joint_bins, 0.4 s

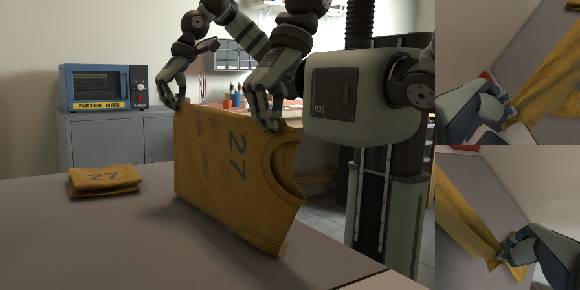R joints 147 36 55 113 67 -18 -17, 462 -184 235, -21 -1 -98, 98 0 -21, 1, tips 13 28 105, 19 42 106, 4 41 106, -10 38 102. L joints 148 36 54 113 66 -18 -17, 464 184 233, -21 1 -98, -98 0 21, 2, tips 13 -27 105, 18 -42 105, 4 -41 106, -11 -40 103. Torso joints 668. Base. Camera 818 638 310, -49 -85 -19, -87 50 1

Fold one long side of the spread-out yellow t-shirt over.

99 115 117 99 109 142 115 0 128 128 128 128 128 128 128 128 128 128 128 128 99 117 117 100 109 142 115 0 128 128 128 128 128 128 128 128 128 128 128 128 129 128 128 128
